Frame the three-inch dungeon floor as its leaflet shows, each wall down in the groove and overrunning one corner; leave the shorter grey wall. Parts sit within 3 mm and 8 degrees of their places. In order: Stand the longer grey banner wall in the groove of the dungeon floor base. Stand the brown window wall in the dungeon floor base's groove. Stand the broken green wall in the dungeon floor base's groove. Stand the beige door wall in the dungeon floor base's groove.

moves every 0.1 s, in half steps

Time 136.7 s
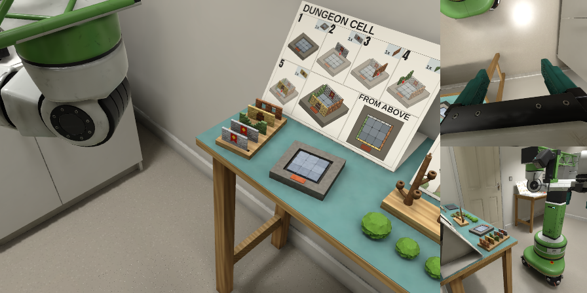C542 R401614454500600500433500574094e359591393

R500500500500500500460
R512508503500504500460e499494502
R527520506500510500460e499484502
R549534510500516500500e503470511
R567546513500524500500e506464523
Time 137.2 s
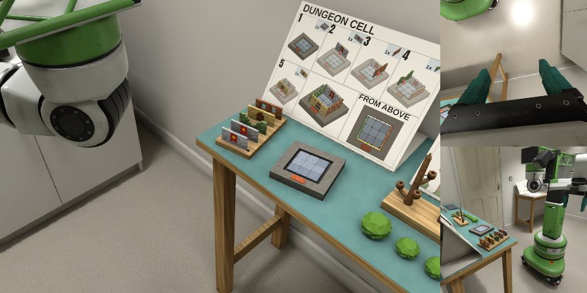C542 R409619456500600500439500579083e359588394

R584550513500528500460e513482548
R592550512501532498460e521508566
R597546511501534498460e524522576
R600542508501534498466e533520582
R603538504500536500500e536516585
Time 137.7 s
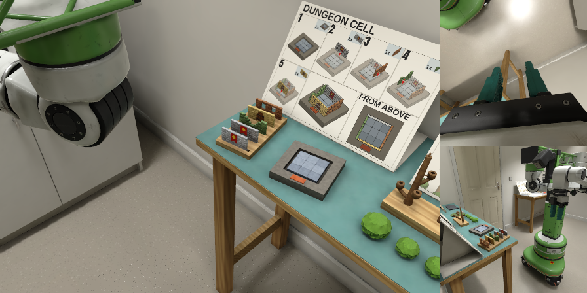C542 R433632458500600500465500594038e365588411

R603532504500536500500
R604528501501538498500
R605524497501538498500
R606520493500538500500
R607516491500538500500
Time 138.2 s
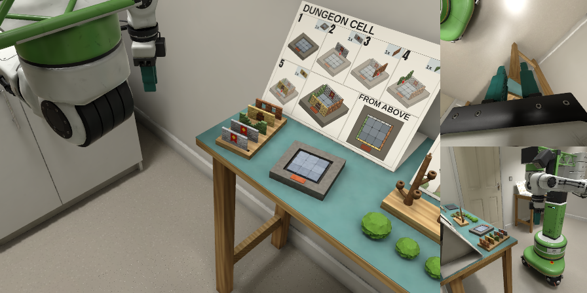C542 R461638458500600499500501600026e380591435

R607514489501538498500e590542584
R608512487501538498500e600566579
R607510483501538498500e607562570
R606506478502538501500e609532562
R605508476500538500500e609510554
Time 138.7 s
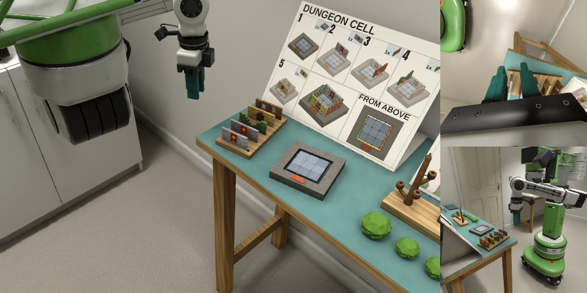C542 R490641453500600500534500594026e407603455

R605504474500536500500
R599504472501534498500
R589502471501532498500
R572502475500528500500
R554502480500520500500
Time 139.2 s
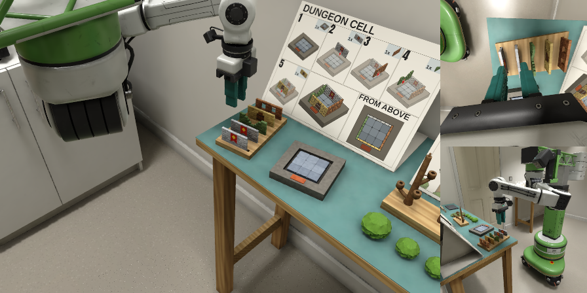C542 R513642447499600500559501580026e433602464

R533502487501512498500
hold
hold
R500498500
hold
R502508499
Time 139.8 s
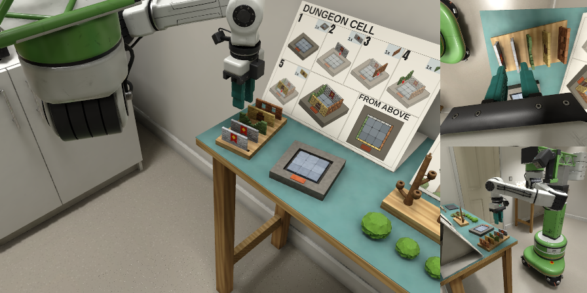C542 R515642445500600500562500578026e437602465

R504524499500498500500e500496500
R506546500500496500500e498500499
R506562500500496500500e498502499
R506562500500496500500
R504546501
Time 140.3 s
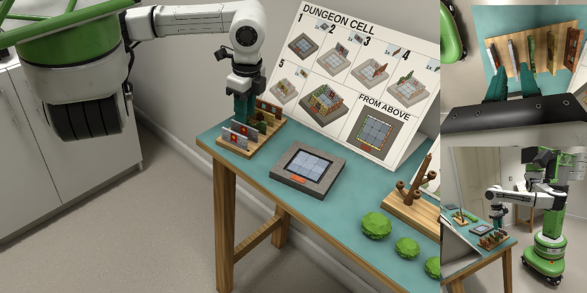C542 R517655445500600500560500580026e437603465

R500532500
R500528500
R501530498
R500536500
R498530499
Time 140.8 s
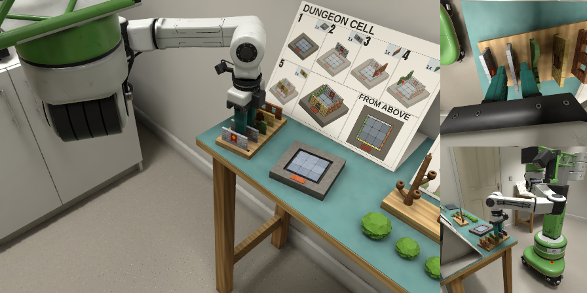C542 R517664445500600500560500580026e437609464

hold
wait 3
R500500500500500500474
hold
hold
hold
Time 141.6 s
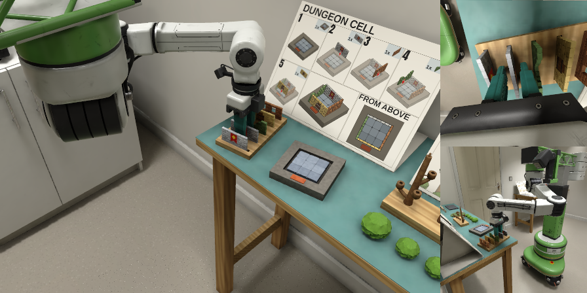C542 R517665445500600500560500580023e436610464

hold
hold
hold
hold
R500496500
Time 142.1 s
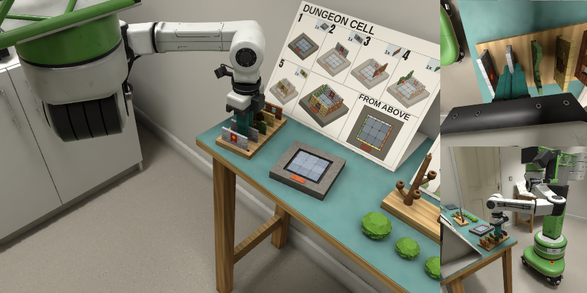C542 R517665445500600500560500580005e436610464

R500480500
R502460499
R512440493e518460509
R530428484
R556436472500498500500
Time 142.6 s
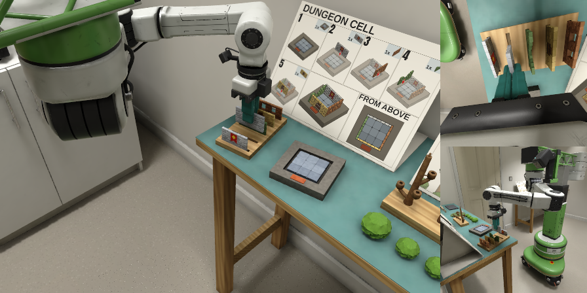C542 R521652443500600500560500580005e440603465

R580454460
R592472454500498500500
R595482452500498500500e612480493
R595494452500496500500e606486487
R595504452e606496478
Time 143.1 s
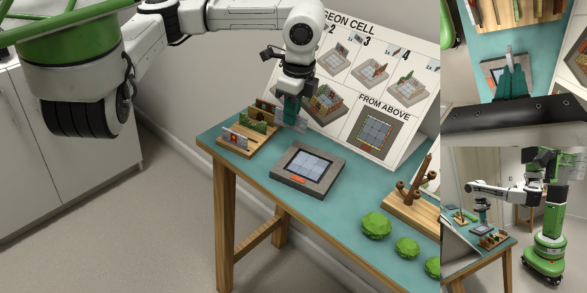C542 R546647431499600500557501582005e468598465

R585518456501498498500e590506476
R573526465501498498500
R548530476
R527530485
R512516495
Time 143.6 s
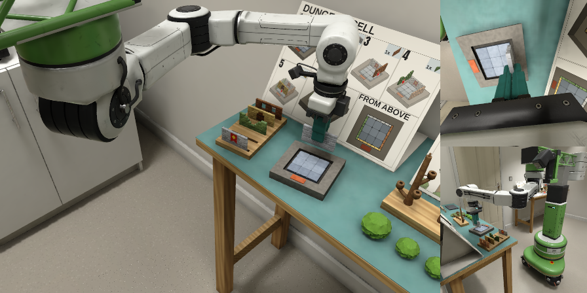C542 R560654424500600500556500583005e485601460

hold
R500500500
hold
R498504499
R497522503
R495538505
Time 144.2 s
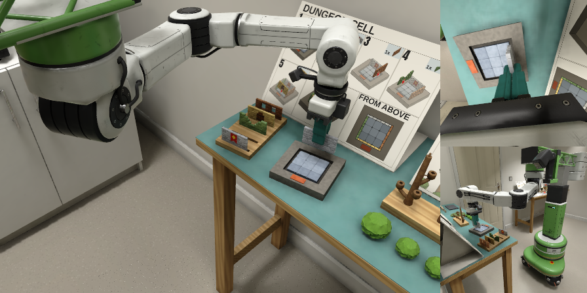C542 R560656424500600500557500582005e485603459

R497534503
R498520501
R499514502
R498514501
R498514499
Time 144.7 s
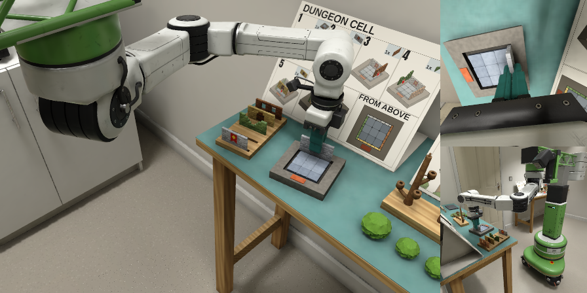C542 R559662425500600500557500582005e484607459

R498514499
hold
hold
R500502500500500500521
hold
hold
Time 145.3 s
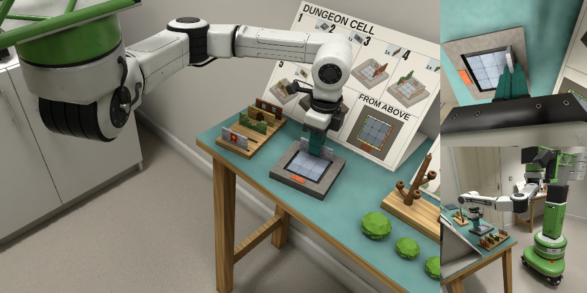C542 R559664425500600500556500583006e484608459

hold
hold
hold
R500494500e499490502
R500472500e503474503
